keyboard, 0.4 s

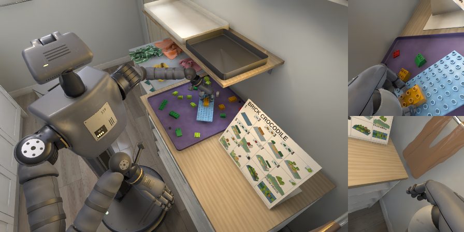R -117 772 298, 0 100 0, 92 0 -40, 96, tips 15 -12 123, 21 106 124, 4 106 125, -13 107 122, -28 104 102. L 143 905 936, 0 100 0, -98 0 20, 13, tips 15 -27 124, 15 -67 125, 7 -45 62, -10 -43 56, -22 -42 51. Base. Camera 976, -5 74 67, 100 7 0

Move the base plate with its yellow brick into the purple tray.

L> f4 s1 x13
